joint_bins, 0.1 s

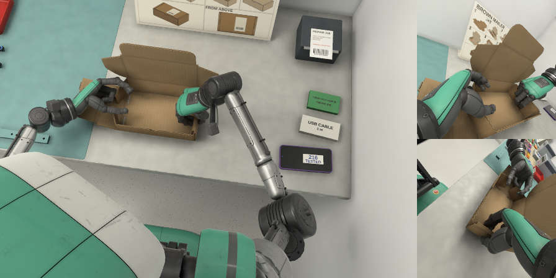R joints 36 27 -39 89 61 -83 -56, 462 -102 829, 2 -19 -98, 0 98 -19, 9, tips 15 36 122, 23 60 123, 6 60 122, -11 48 63, -21 41 51. L joints 3 27 -14 94 97 -37 -6, 480 94 867, 3 -93 -37, -100 0 -10, 43, tips 14 -17 125, 24 -75 126, 6 -75 125, -10 -41 66, -21 -39 59. Torso joints 306. Base. Camera 49 -169 1829, 34 2 -94, 14 -99 3

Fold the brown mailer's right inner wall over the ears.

130 126 124 126 123 126 131 0 128 128 128 128 128 128 127 128 129 128 128 128 128 128 128 128 128 128 128 128 128 128 115 128 128 128 128 128 128 128 128 128 128 128 128 128 128 128 128 128 128 128
